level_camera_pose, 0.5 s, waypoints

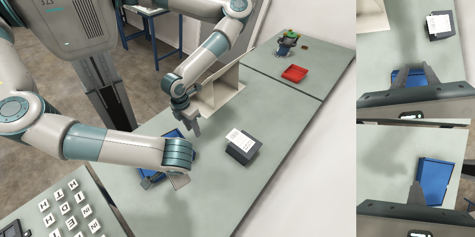R -38 587 213, -13 97 21, -50 -24 83, 0. L 65 592 405, 32 95 -6, 61 -25 -75, 48. Base. Camera 723, -1 78 63, 100 1 0
R490647303487597521450476583000 L516648351532595494561475425048 B500500500

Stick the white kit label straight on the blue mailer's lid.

L553648359562578490557446439040
